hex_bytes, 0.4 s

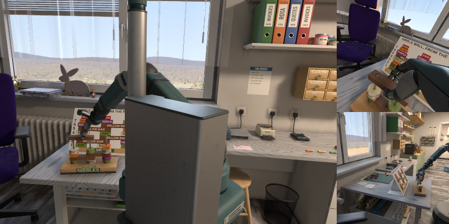R -439 403 1078, -43 90 -9, -29 -5 96, 26, tips 15 25 124, 24 68 125, 6 64 125. Base. Camera 1341, 1 23 97, 100 -4 0

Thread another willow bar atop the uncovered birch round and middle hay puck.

71A7E89CA8087EC7F0E3D800800800800800800800800800800800800
